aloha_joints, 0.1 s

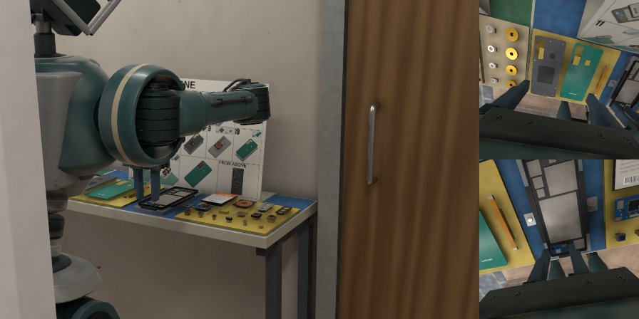R joints 86 8 -99 98 -95 82 -89, 373 46 38, 0 0 -100, 1 -100 0, 36. L joints 98 59 -97 112 -87 88 -128, 426 261 118, 0 0 -100, 1 -100 0, 110. Torso joints 398. Base. Camera -867 -924 527, 84 48 -25, 49 -87 -1
[1.702, 1.031, -1.689, 1.946, -1.516, 1.540, -2.226, 1.00, 1.508, 0.134, -1.719, 1.716, -1.657, 1.426, -1.559, 0.33, 0.398, 0.000, 0.000, 0.000]

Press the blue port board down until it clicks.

[1.702, 1.031, -1.690, 1.946, -1.516, 1.540, -2.226, 1.00, 1.505, 0.134, -1.722, 1.714, -1.660, 1.424, -1.559, 0.09, 0.398, 0.000, 0.000, 0.000]
